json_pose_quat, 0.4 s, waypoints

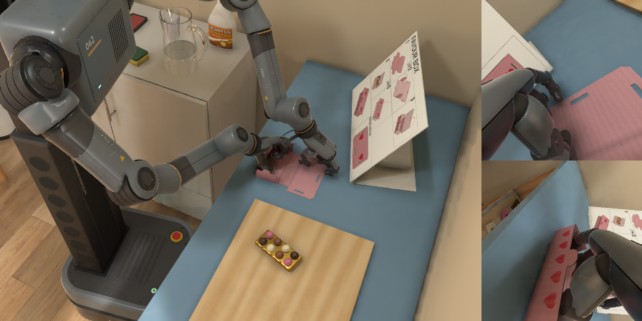R 512 153 6, 50 -8 -86, 28 96 7, 28, tips 17 16 108, 27 76 108, 6 44 75, -13 40 66. L 632 170 2, -6 0 -100, -100 6 6, 26, tips 17 -18 108, 27 -77 110, 6 -44 75, -13 -40 66. Base. Camera 659 -809 1136, -17 63 -76, 96 26 0
{"right": {"position": [0.512, 0.153, 0.006], "rotation": [0.260, 0.147, 0.954, -0.001], "gripper": 0.028, "thumb": [0.017, 0.016, 0.108], "index": [0.027, 0.076, 0.108], "middle": [0.006, 0.044, 0.075], "ring": [-0.013, 0.040, 0.066]}, "left": {"position": [0.632, 0.170, 0.002], "rotation": [0.022, 0.686, -0.727, -0.023], "gripper": 0.026, "thumb": [0.017, -0.018, 0.108], "index": [0.027, -0.077, 0.110], "middle": [0.006, -0.044, 0.075], "ring": [-0.013, -0.040, 0.066]}, "base": [0.000, 0.000, 0.000]}

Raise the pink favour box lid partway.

{"right": {"position": [0.513, 0.151, 0.001], "rotation": [0.252, 0.147, 0.956, -0.005], "gripper": 0.030, "thumb": [0.017, 0.015, 0.108], "index": [0.028, 0.081, 0.111]}, "left": {"position": [0.626, 0.173, 0.017], "rotation": [0.025, 0.688, -0.724, -0.024], "gripper": 0.023, "thumb": [0.017, -0.019, 0.109], "index": [0.026, -0.072, 0.110], "ring": [-0.013, -0.040, 0.067]}}
